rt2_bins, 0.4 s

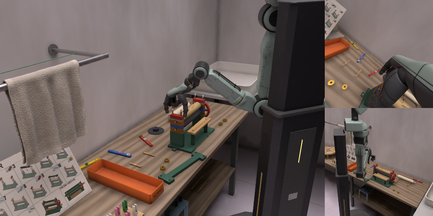R 283 375 249, 0 1 -100, 74 67 1, 55, tips 19 6 149, 19 106 150, 8 52 89, -14 49 80. Base. Camera -1041 853 866, 88 -27 -39, -31 -95 -3

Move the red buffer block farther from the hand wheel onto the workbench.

0 174 107 124 126 130 123 130 128 128 128 128 128 128 128 128 128 128 128 128 128 128 128
